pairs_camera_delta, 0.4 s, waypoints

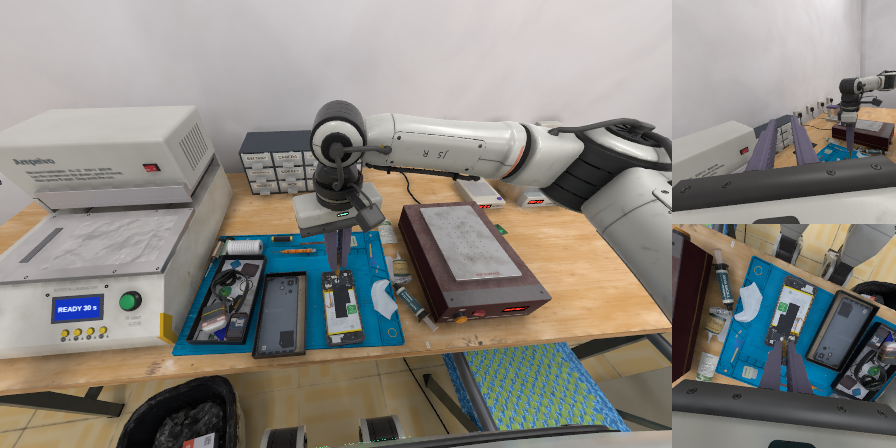R 3 75 450, 0 70 72, -95 22 -21, 9. L -370 -52 227, 62 -57 54, 79 44 -43, 24. Base. Head -5 46. Camera 481, 0 -70 -72

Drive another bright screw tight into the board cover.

R: position x=+1 y=+4 z=+2 rotation rx=+0.1 ry=+0.1 rz=+0.2 grip=-9 | L: position x=+0 y=+0 z=+0
